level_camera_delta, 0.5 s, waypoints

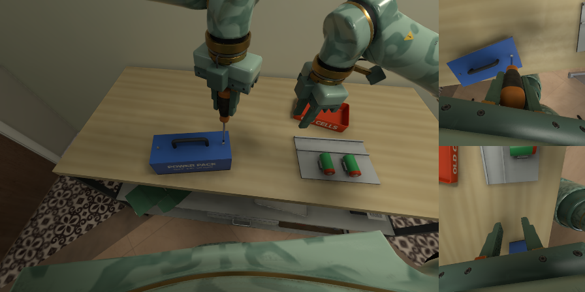R 212 329 298, 0 100 0, 8 0 -100, 34. L 13 275 282, -1 100 0, 87 1 -49, 28. Base. Camera 520, 0 84 54, 100 0 0

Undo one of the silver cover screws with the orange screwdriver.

R500500500 L498500502500629500472 B500500500
